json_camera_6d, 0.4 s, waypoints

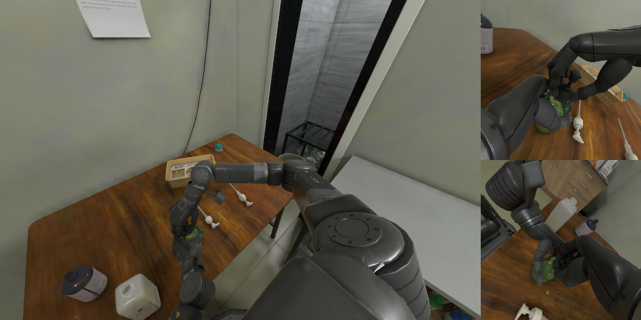R -183 244 571, -1 78 63, -69 45 -57, 20, tips 12 30 124, 22 64 126, 4 66 126, -13 57 121, -28 59 109. L -182 268 615, 15 -23 96, 98 12 -13, 39, tips 17 -17 124, 21 -70 125, 4 -73 126, -13 -77 121, -27 -88 110. Base. Head -42 38. Camera 674, 1 -78 -63
{"right": {"position": [-0.183, 0.244, 0.571], "rotation": [0.722, 0.441, -0.533, -0.692, 0.448, -0.567], "gripper": 0.020, "thumb": [0.012, 0.030, 0.124], "index": [0.022, 0.064, 0.126], "middle": [0.004, 0.066, 0.126], "ring": [-0.013, 0.057, 0.121], "little": [-0.028, 0.059, 0.109]}, "left": {"position": [-0.182, 0.268, 0.615], "rotation": [0.090, -0.964, -0.249, 0.984, 0.125, -0.127], "gripper": 0.039, "thumb": [0.017, -0.017, 0.124], "index": [0.021, -0.070, 0.125], "middle": [0.004, -0.073, 0.126], "ring": [-0.013, -0.077, 0.121], "little": [-0.027, -0.088, 0.110]}, "base": [0.000, 0.000, 0.000], "head": [-0.732, 0.664]}

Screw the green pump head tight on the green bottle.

{"right": {"position": [-0.183, 0.244, 0.573], "rotation": [0.769, 0.408, -0.493, -0.640, 0.477, -0.603], "gripper": 0.004, "thumb": [0.024, 0.060, 0.111], "index": [0.020, 0.046, 0.120], "middle": [0.005, 0.051, 0.121], "ring": [-0.013, 0.057, 0.121], "little": [-0.028, 0.059, 0.109]}, "left": {"position": [-0.182, 0.269, 0.615], "rotation": [0.082, -0.966, -0.244, 0.986, 0.114, -0.120], "gripper": 0.026, "thumb": [0.017, -0.044, 0.118], "index": [0.020, -0.055, 0.122], "middle": [0.004, -0.064, 0.123], "ring": [-0.012, -0.072, 0.121], "little": [-0.028, -0.089, 0.109]}, "base": [0.000, 0.000, 0.000], "head": [-0.732, 0.664]}
